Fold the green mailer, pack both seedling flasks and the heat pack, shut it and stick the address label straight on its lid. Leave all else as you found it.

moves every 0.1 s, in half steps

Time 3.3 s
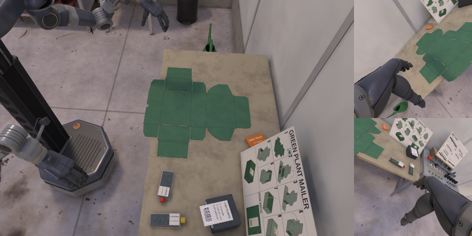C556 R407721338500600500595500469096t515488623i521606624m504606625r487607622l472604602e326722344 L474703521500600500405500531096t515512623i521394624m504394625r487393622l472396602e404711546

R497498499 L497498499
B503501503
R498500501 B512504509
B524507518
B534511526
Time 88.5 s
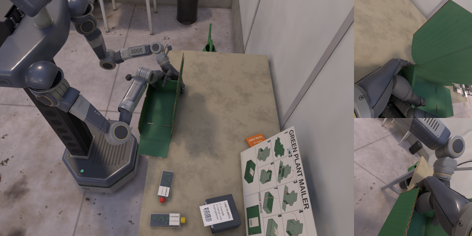C556 R476770483521598498511500599004t515538623i522556625m504556624r487557621l473557609e441732386 L497764474490528405412452495096t518510623i524393624m507394626r490460566l479461559e404763525

R495500496500490500500 L495508506498492497500
L497508502498496497500t492497500
hold
Lt492497500
Lt492497500
Lt493498500
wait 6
Lt493497500
hold
Lt493498500
hold
hold
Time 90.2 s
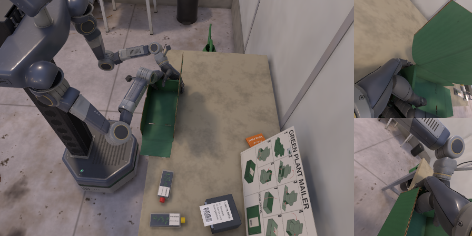C556 R476771483521598499506500600004t515538623i522556625m504556624r487557621l473556609e441731385 L497764475494528404413452491096t520510623i523395624m507394626r490460566l479461559e402763524

Rt502529486i498483492r501497499l499498500
hold
hold
hold
Rl500498499
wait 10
Rl501498500
Rt501517493i498490496m500494497r500499500l501499500
Rt500502500i500499500m500499500r500499500l500500499
Rt500499500i500501500m500501500r500501500l499501500
Rt500498500i501502500m500503500r500503500l500502500
Rt500497500i501503500m500504500r500504500l500503500
Rt500493500i500506500m500506500r500507500l499506500
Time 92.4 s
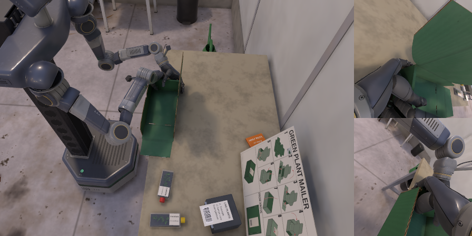C556 R476771483521598499506500600010t515535624i523559625m504560625r488560621l473558608e441731385 L497764475494528404413452491096t520510623i523395624m507394626r490460566l479461559e402763524

R500500500i499507500l499507500
Ri499504500r500504500l499508501
Ri499501500m500502500l499509501
Rl500508500
R497488499t500494500i500505500m500506500r500505500l501509499
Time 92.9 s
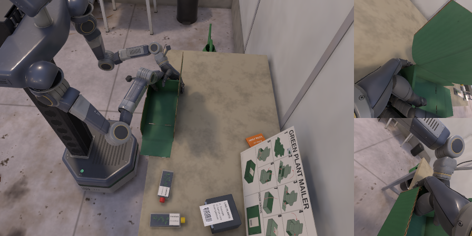C556 R476771483522598499506500600021t515529624i521565625m504565625r488566621l472571609e441731385 L497764475494528404412452491096t520510623i523395624m507394626r490460566l479461559e402763524

R497466499m500505501l500503500 Lt492498500
R496446498t500493501i500507501m500507501r500507500l500503500
R494440499t501494500i500506500m500506500r500507500l500503500
R496440498r500505500
R497440495t500497500 Lt492498500
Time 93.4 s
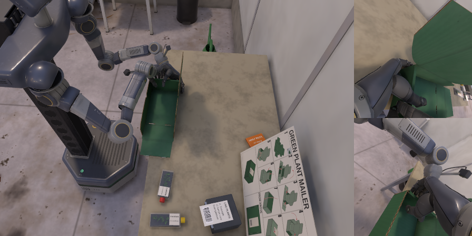C556 R475758482522598499506500600040t515519624i521574625m504575625r488575622l473578609e445726385 L497764475494528404412452491096t520510623i523395624m507394626r490460566l479461559e402763524

R497442492498502501500t500494500i500506500m500506500r500505500l500504500
R497446488498504501500t500492500i500509500m500508500r500508500l500508500e515468494
R500456476501514504500t500493500e506476484
R504474453502534511500e490492468
R507488435502548513500
